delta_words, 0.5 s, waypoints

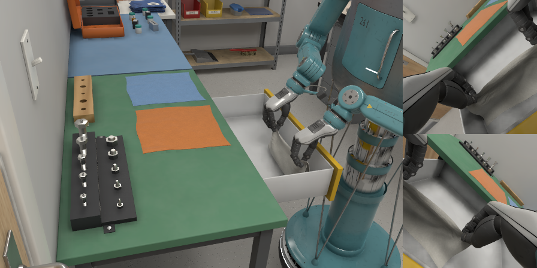R 264 644 1079, 0 100 0, -97 0 -26, 0, tips 15 36 124, 21 48 125, 4 46 125. L 318 644 897, 0 100 0, 97 0 26, 0, tips 16 -45 124, 21 -58 125, 4 -56 125. Base. Camera 1430, 2 53 85, 100 -4 0

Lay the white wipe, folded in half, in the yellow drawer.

R left 9 down 9 near 3t502516494i499489495m501495497 L left 10 down 9 near 3 tipaway 0t501485494i499509497m500503499
